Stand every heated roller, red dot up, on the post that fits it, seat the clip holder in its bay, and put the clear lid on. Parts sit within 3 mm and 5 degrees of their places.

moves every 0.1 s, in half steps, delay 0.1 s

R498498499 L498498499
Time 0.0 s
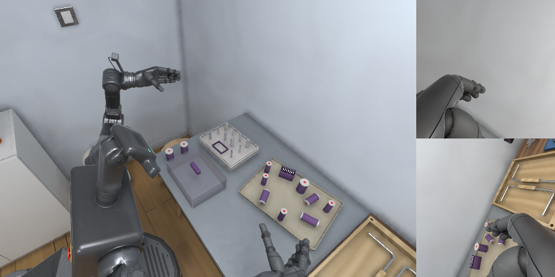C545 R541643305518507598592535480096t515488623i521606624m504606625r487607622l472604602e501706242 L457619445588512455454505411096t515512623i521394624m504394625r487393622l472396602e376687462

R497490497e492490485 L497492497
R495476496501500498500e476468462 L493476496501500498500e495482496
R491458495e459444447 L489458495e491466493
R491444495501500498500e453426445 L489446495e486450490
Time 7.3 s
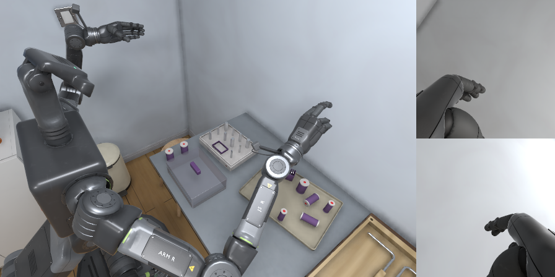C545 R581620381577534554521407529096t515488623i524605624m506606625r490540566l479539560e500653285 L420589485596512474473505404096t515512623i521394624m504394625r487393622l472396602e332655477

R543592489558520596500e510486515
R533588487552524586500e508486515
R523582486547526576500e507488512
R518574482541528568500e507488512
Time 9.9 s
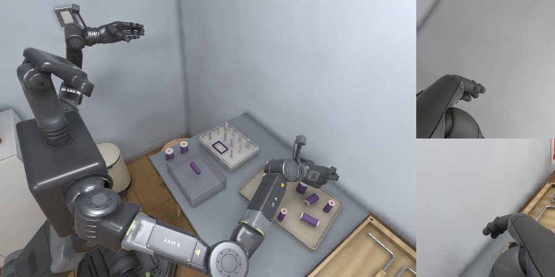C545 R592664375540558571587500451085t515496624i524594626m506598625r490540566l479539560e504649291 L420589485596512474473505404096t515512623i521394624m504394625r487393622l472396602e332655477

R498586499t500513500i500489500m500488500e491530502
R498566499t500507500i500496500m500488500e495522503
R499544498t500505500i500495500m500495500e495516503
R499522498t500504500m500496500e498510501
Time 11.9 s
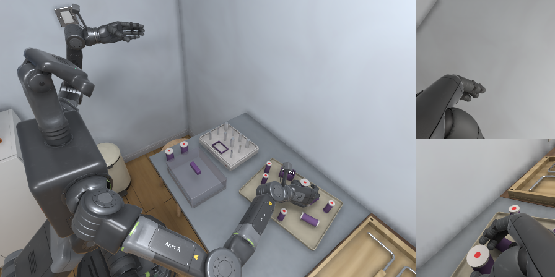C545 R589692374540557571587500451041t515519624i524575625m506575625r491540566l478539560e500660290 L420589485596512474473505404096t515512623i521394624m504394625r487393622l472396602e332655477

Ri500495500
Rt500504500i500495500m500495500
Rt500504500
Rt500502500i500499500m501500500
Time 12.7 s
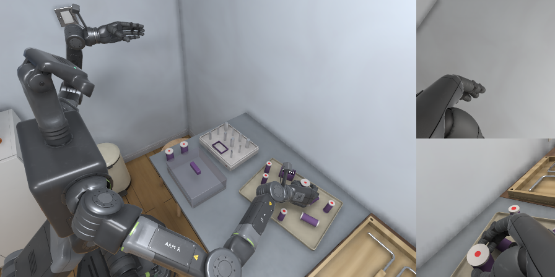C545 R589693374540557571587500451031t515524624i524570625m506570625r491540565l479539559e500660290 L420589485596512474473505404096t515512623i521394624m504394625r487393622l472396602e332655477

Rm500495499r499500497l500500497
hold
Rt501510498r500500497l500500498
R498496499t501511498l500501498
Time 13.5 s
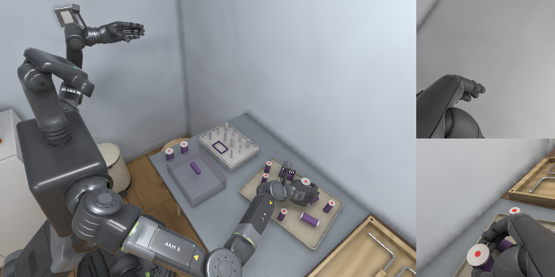C545 R589690374540557571587500451030t515524624i524569626m506569625r490541558l478541553e500659290 L420589485596512474473505404096t515512623i521394624m504394625r487393622l472396602e332655477

R464428540500494500500r500501498l500501498e510472503
R446432559500490500500e511480513
R428444577500486500500e510492524
R422454584500484500500r499501499e510496532
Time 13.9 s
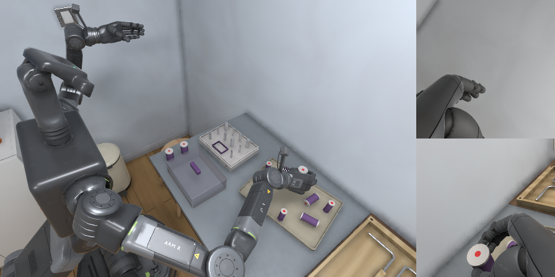C545 R583677381538557573589500454030t515524624i524569626m506569625r490542556l478542551e502655290 L420589485596512474473505404096t515512623i521394624m504394625r487393622l472396602e332655477

R418466589500484500500e510500538
R418474591500484500500e510504546
R416480590500484500500e510508553
R416484588500484500500e507508556
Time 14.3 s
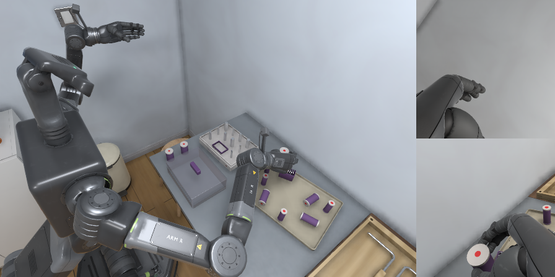C545 R566670399530557576593500463030t515524624i524569626m506569625r490543556l478542551e504655298 L420589485596512474473504404096t515512623i521394624m504394625r487393622l472396602e332655477

R416490588500484500500e506510560
R421492588500484500500e503508563
R428500577500486500500e499510560
R440502566500488500500e497508553
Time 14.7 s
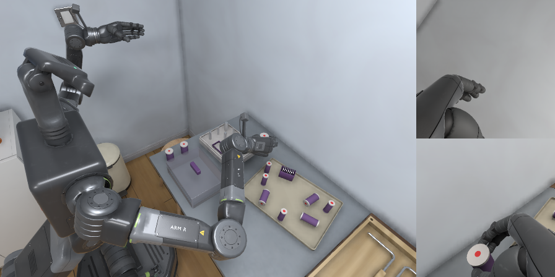C545 R550668417522558579596500473030t515524624i524569626m506569625r490543556l478542551e505656309 L420589485596512474473504404096t515512623i521394624m504394625r487393622l472396602e332655477

R456508546500492500500e497510539
R473508528
R487506511500498500500
hold
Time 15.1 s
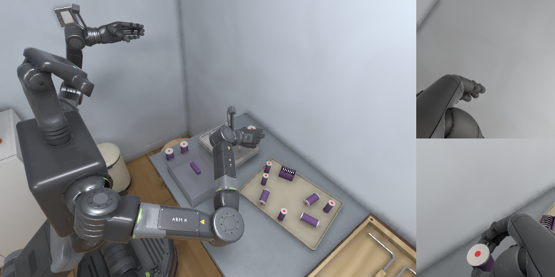C545 R540670428517558580598500479030t515524624i524569626m506569625r490543556l478542551e504658317 L420589485596512474473504404096t515512623i521394624m504394625r487393622l472396602e332655477

R499498498
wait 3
R501500496499500502500
R499504496
R499508496
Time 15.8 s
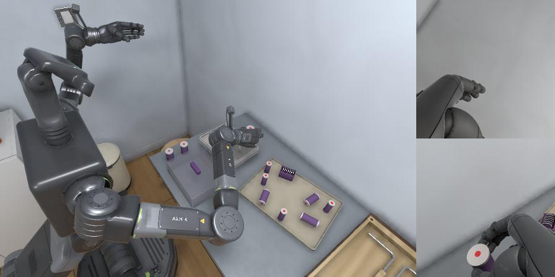C545 R540670429516558580598500480030t515524624i524569626m506569625r490543556l478542551e504658318 L420589485596512474473504404096t515512623i521394624m504394625r487393622l472396602e332655477

R499510496
R501510496
R501510496
R499510498
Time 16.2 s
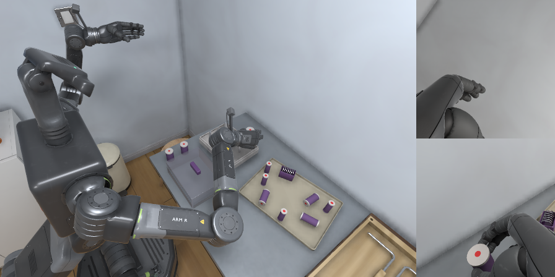C545 R540672428516559579598501480030t515524624i524569626m506569625r490543556l478542551e504659317 L420589485596512474473504404096t515512623i521394624m504394625r487393622l472396602e332655477

R499508498
hold
R501500498
hold
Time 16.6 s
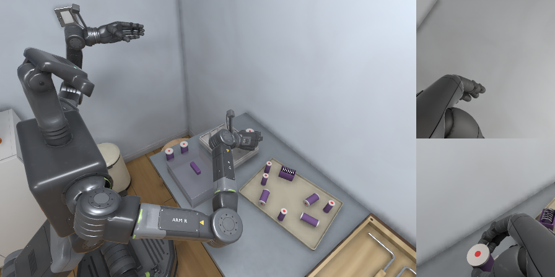C545 R540674428516559579598501480030t515524624i524569626m506569625r490543556l478542551e503661317 L420589485596512474473504404096t515512623i521394624m504394625r487393622l472396602e332655477

Rt502511498
hold
hold
hold
R499498496
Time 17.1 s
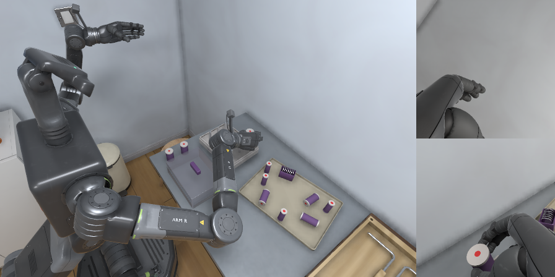C545 R540674428516559579598501480030t516524624i524569626m506569625r490543556l478542551e503661317 L420589485596512474473504404096t515512623i521394624m504394625r487393622l472396602e332655477

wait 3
R501510498
R501522498
R499534498
R499536498e495512496
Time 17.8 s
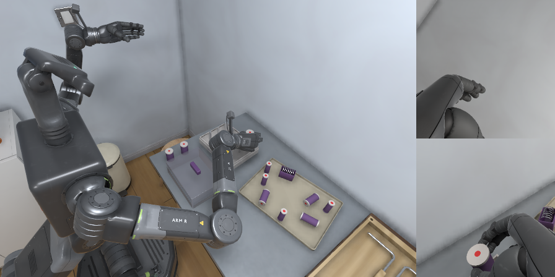C545 R540677428516559579598501480030t516524624i524569626m506569625r490543556l478542551e503662317 L420589485596512474473505404096t515512623i521394624m504394625r487393622l472396602e332655477

R499534498
R501526496t501508499i500495499m499497499
R499516498t500503500i500498500m500499500
R501504498t500499500i500501500m500501500
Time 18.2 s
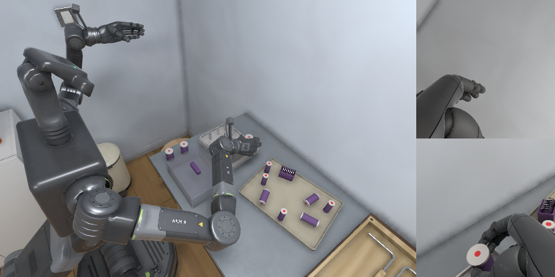C545 R540684428516559579598501480030t516524624i524569626m506569625r490543556l478542551e502664317 L420589485596512474473504404096t515512623i521394624m504394625r487393622l472396602e332655477

Ri500502500
Rt500498500i500502500m500502500
Rt500498500i500503500m500503500
Rt500494500i500506500m500506500r500499501l500499501
Rt500496500r501497503
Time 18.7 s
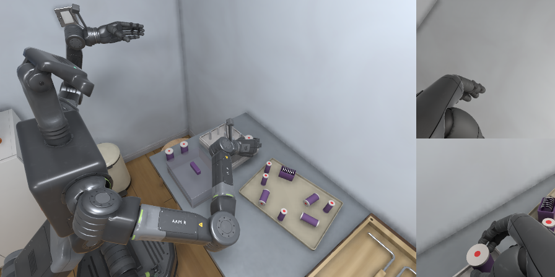C545 R540685428516559579598501480035t516521625i524572626m506571625r490543556l478542551e502665317 L420589485596512474473504404096t515512623i521394624m504394625r487393622l472396602e332655477

Rm500504500r500498506l501498505
Rt499499500r500499504l501499503
Rr500500503l501499506
Rr500501504
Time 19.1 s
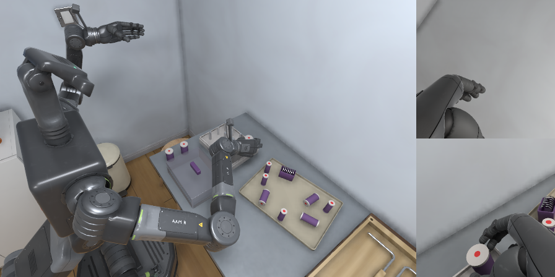C545 R540685428516559579598501480044t516517625i524577626m506576625r490540561l478540555e502665317 L420589485596512474473504404096t515512623i521394624m504394625r487393622l472396602e332655477

R499498498l500499504
Rr500501503l500500502
Rr500500502
hold
